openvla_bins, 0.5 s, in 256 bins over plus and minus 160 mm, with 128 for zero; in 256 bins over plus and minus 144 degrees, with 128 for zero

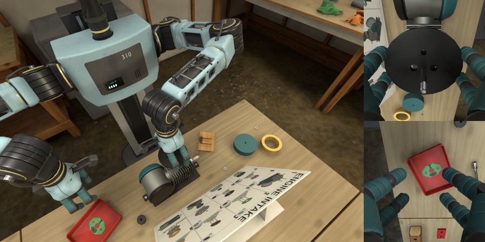R -274 200 510, 7 60 79, 54 64 -54, 41, tips 18 -29 131, 19 29 131, -19 28 131, -19 -29 131. L -29 103 579, 7 60 79, -53 -65 54, 83, tips 19 49 131, 19 -51 132, -19 -50 131, -19 49 132. Base. Camera 723, -7 -60 -79

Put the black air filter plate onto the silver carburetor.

128 128 128 128 128 128 95 128 128 128 128 128 128 128 128 128 128 128 128 128 132 133 128 128 128 156 128 128 128 128 128 128 128 128 128 128 128 128 128 128 128
